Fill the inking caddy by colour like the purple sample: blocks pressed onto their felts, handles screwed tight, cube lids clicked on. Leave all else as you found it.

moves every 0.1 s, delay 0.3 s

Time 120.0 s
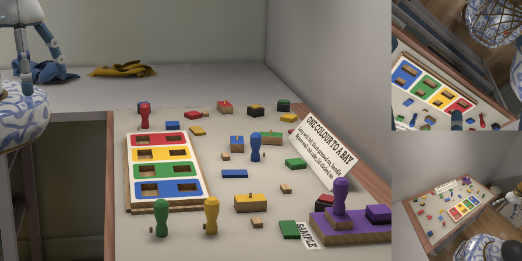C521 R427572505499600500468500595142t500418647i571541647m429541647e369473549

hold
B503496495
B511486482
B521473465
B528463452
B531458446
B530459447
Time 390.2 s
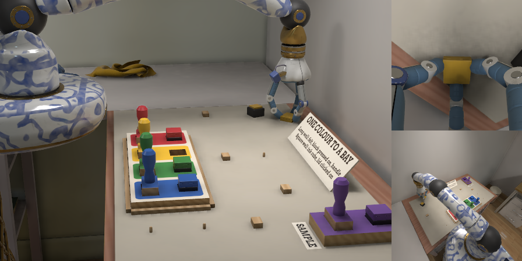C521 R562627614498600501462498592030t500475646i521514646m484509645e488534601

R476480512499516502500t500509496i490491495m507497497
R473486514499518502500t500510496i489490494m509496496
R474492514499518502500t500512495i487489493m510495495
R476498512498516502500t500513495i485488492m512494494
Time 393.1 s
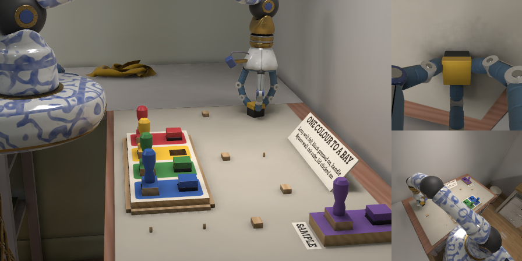C521 R543623625495600498507502600029t500475646i522513645m485508644e477518612

R500501500
R498492498
R491484487500502500500
R483478473500504500500t500510496i487491494m509494495
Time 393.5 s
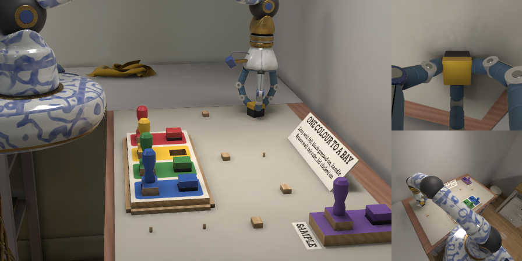C521 R543623624494600498506503600029t500475646i522513645m485509644e477518612

R476478461500505500500t500509497i489491495m508495496
R472482455500506500500t500510497i487490494m510495495
R471485453500506501500t500512496i486489493m512494494
R470487453500506501500t500513495i485489492
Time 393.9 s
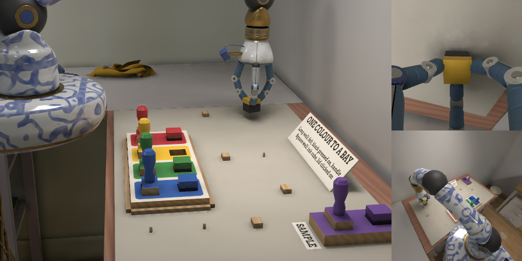C521 R538617617495600498510503599029t500475646i521514646m484509645e474511609

R469489451500506501500
R469490451500506501500e482478481
R470491452500507501500
R470493452500507501500
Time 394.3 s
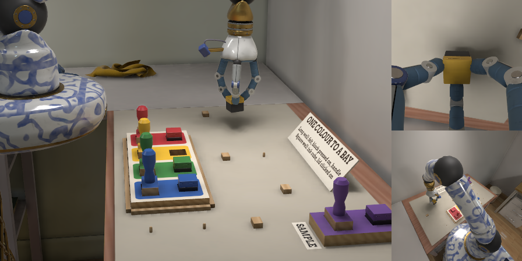C521 R525610598495600499519502598029t500475646i521514646m485509645e466496600

R469495450500507501500
R469496450499506500500
R469499451499506500500
R470503452500506501500
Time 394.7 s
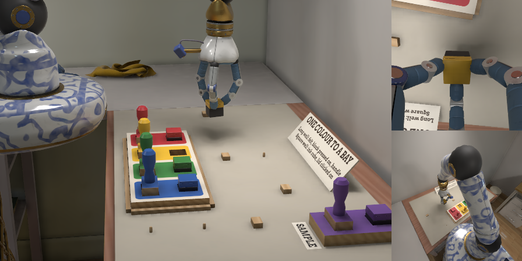C521 R512607578495600500528501596029t500475646i521514646m485509645e458487591

R473509456500506501500
R477514463499505501500t500510496i488490494m510495495
R485517476499503501500t500509497i490491495m509496496
R493516488t500511496i488490494m510495495
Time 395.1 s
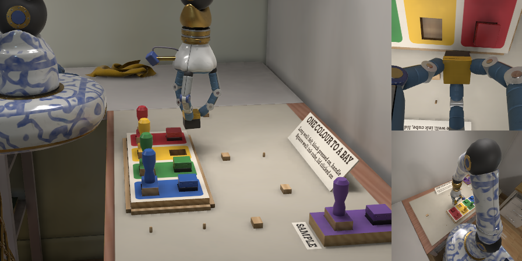C521 R498607557495600501537501593029t500475646i521514646m485509645e453482581

R498510496t500509496i489491495m509496496
Rt500509497i490492496m508497497
hold
Rm508496496
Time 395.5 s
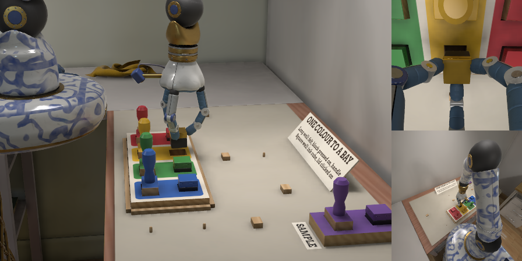C521 R492614549494600501540502592029t500475646i522513646m485509645e455484576

R500500500
R500502499
R500504499500500502500
R500505498
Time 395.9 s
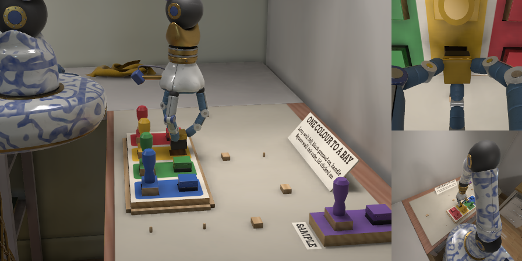C521 R493614549494600500540502592030t500475646i522514646m485509645e456485576

R500505499500500502500
R500505499
R501506500500500500500
R500505500
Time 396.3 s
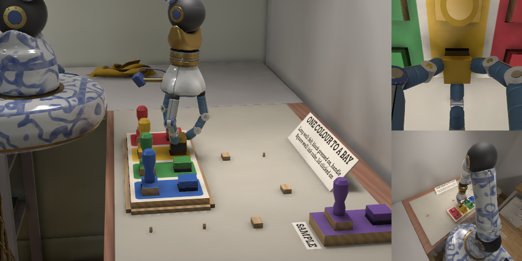C521 R492616548492600500540503592030t500475646i522513646m485509645e458486575

R500505500
R500505500
R500505500e505504503
R500505500t500507497i490493496m506496497
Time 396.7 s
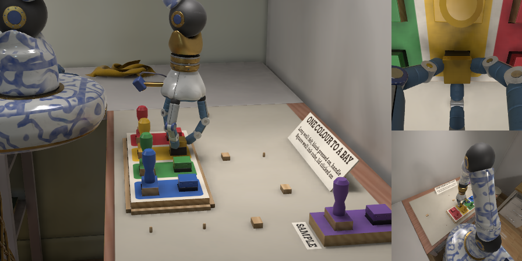C521 R492618548492600500540503592030t500475646i522513646m485509645e460487575

Rt500503499i496497499m502498499
Rt500499500i501500500m500501500
Rt500499500i501501500m499501500
Rt500499500i502501500m499501500
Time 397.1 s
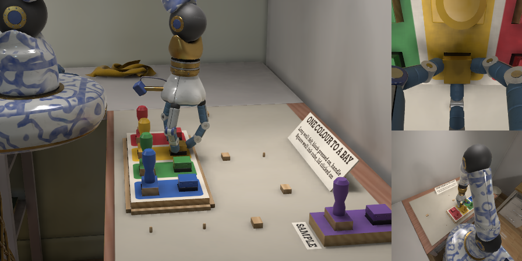C521 R492620548492600500540503592030t500475646i522514646m485509645e462489575

Rt500498500m498501500
Rt500496500i504502500m496503500
Rt500495500m492505501
R500497500t500497500i502501500m492504501
R500491500t500499500m493503501
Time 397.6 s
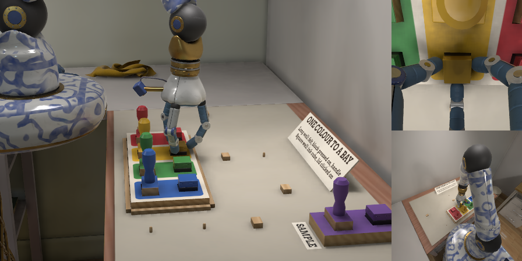C521 R493620548492600500540503592035t500472647i525515647m483511645e462489575

R497482501
R492471502500500499500
R488462504500500498500t500496500i504502500m495503501
R484455505500500498500t500490500i509504500m491505501
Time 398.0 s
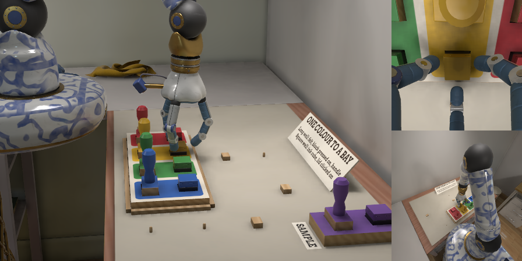C521 R492617548492600500540503592046t500468647i527516647m474515646e460488576

R482452506500500498500t500486500i513507500m487508501
R480451507500500498500t500485500i513507500m486508500
R479453507501501498500
R481458505501501498500
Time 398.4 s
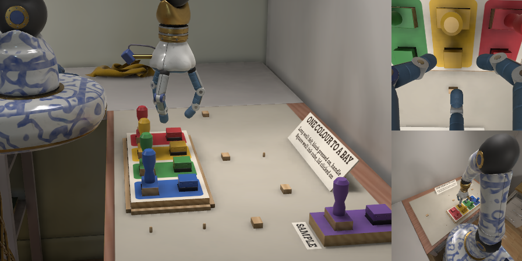C521 R488601550495600500540502592059t500462647i532519647m468518647e445479578

R485466504500500499500
R489478504500500499500
R493488503
hold
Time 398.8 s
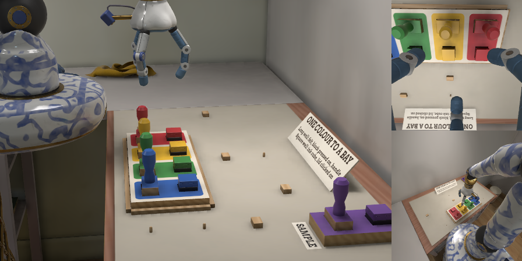C521 R480581552500600500541500591084t500450647i543525647m457525647e420471575

R499499500
hold
hold
hold
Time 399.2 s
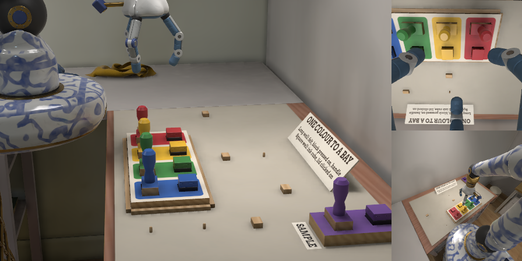C521 R477577553500600500540500591084t500449647i543525647m456525647e410471573

hold
R501500501
hold
hold
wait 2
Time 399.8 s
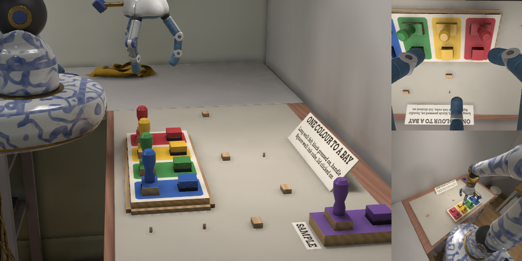C521 R477577554500600500541500591084t500449647i543525647m456525647e410471573

hold
hold
hold
hold
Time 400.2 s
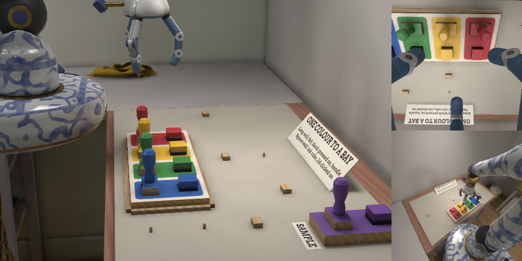C521 R478577554500600500540500591084t500449647i543525647m456525647e411471573

hold
hold
hold
hold
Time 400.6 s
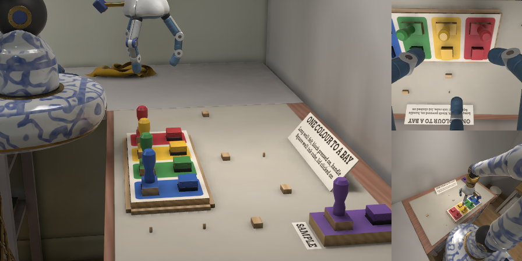C521 R478577554500600500540500591084t500449647i543525647m456525647e411471573

done
